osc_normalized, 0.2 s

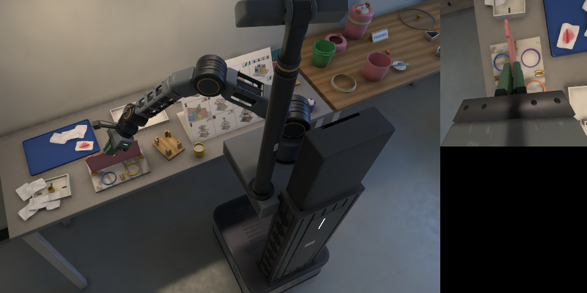R 330 592 124, -2 68 -73, 100 3 0, 5. Base. Camera -535 555 1219, 53 -26 -81, -42 -91 1

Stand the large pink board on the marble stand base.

[-0.003, 0.000, -0.034, 0.000, 0.000, 0.000, 0.99, 0.000, 0.000, 0.000]
